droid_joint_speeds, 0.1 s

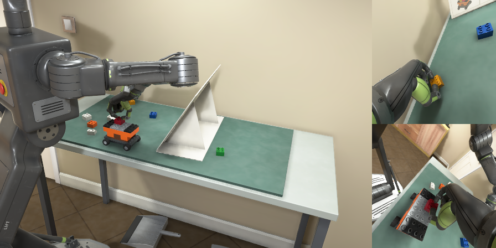R joints 89 26 -110 104 113 -42 -51, 349 16 110, -1 0 -100, -39 92 0, 7, tips 18 31 107, 18 63 107, 7 45 63, -10 43 56, -22 42 51. L joints 53 41 -59 63 68 -45 -8, 620 296 28, 0 0 -100, -93 37 0, 7, tips 18 -31 106, 18 -63 108, 6 -44 65, -10 -41 57, -21 -39 52. Torso joints 461. Base. Camera -330 -966 693, 66 60 -45, 69 -73 4

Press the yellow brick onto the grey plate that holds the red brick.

[0.00, 0.00, 0.00, 0.00, 0.00, 0.00, 0.00, 1.00, 0.000, 0.000, 0.000, 0.000, 0.000, 0.000, 0.000, 0.000, 0.000, 0.000, 0.000, 0.000, 0.000, 0.000, 0.000, 0.00, 0.00, 0.00, 0.00, 0.00, 0.00, 0.00, 1.00, 0.000, 0.000, 0.000, 0.000, 0.000, 0.000, 0.000, 0.000, 0.000, 0.000, 0.000, 0.000, 0.000, 0.000, 0.000, 0.000, 0.000, 0.000, 0.00]
